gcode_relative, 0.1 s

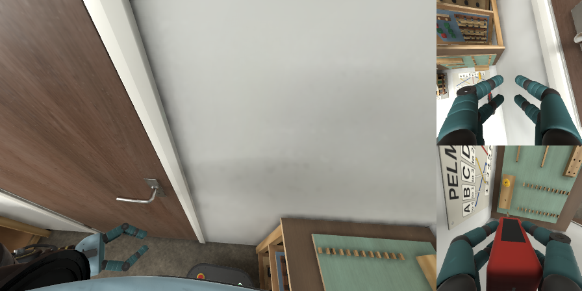R 270 -723 437, 2 -3 -100, -26 96 -4, 33, tips 20 -22 129, 19 27 130, -19 23 130, -19 -25 131. L 184 218 293, 42 -81 -42, 91 39 17, 18, tips 19 17 131, 19 -17 131, -19 -17 131, -19 16 131. Base. Head 8 52. Camera 132 7 806, 61 9 -79, 14 -99 0

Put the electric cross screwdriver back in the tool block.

T1 G91 G1 X0.0 Y0.0 Z0.0 A0.0 B0.0 C0.0 S18.1
M100 (base) 2.1 -0.3 0.3
